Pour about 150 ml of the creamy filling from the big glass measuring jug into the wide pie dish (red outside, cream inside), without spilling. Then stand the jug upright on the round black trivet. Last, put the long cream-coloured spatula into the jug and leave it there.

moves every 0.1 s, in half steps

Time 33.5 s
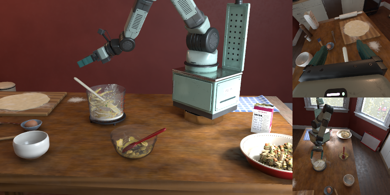C519 R423570584410543512513500599093e515478551

done
